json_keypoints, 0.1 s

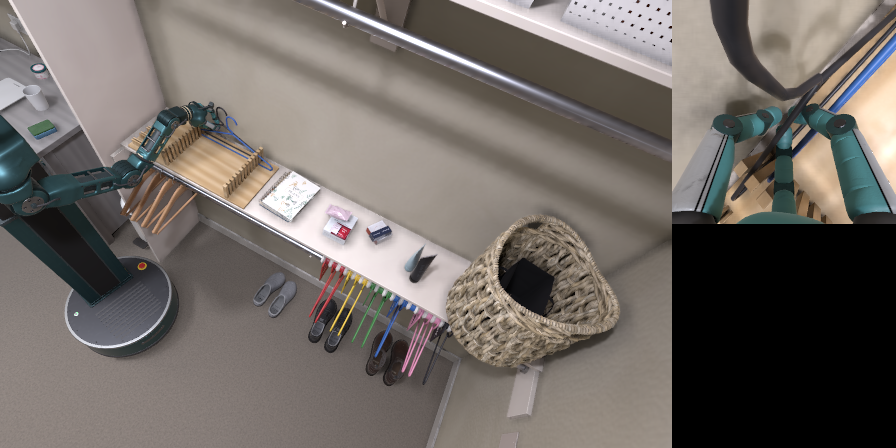R 72 734 1095, 17 63 -76, 39 -75 -54, 11, tips 0 -12 153, 12 7 153, -13 8 153. Base. Camera 1180 3 2320, -26 49 -83, 76 64 14
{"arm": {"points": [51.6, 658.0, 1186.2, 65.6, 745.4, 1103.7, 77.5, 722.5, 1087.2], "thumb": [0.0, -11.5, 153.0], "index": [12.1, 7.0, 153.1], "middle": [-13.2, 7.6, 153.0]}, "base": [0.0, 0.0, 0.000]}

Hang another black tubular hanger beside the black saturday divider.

{"arm": {"points": [51.6, 657.9, 1186.2, 66.9, 742.6, 1101.8, 76.1, 725.1, 1089.2], "thumb": [0.0, -6.0, 151.6], "index": [10.1, 6.0, 152.1], "middle": [-10.2, 5.8, 152.9]}, "base": [-0.1, 0.0, 0.000]}
